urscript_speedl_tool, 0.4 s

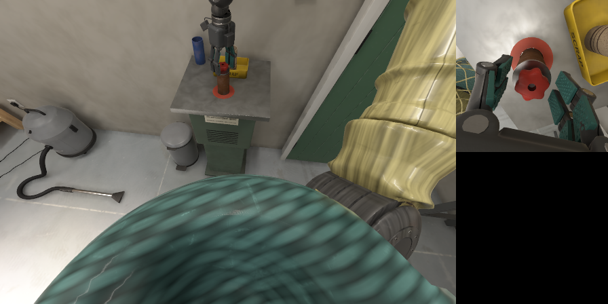R -21 405 638, 0 100 1, 76 -1 65, 64. Base. Head -23 60. Camera 1412, 0 87 50, 100 0 0

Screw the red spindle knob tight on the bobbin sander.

speedl(in_tool([-0.001, -0.001, 0.000, -0.01, -0.01, -1.91]), a=5)
rq_move(109)
set_base([0.000, 0.000, 0.000])
set_head([0.00, 0.00])
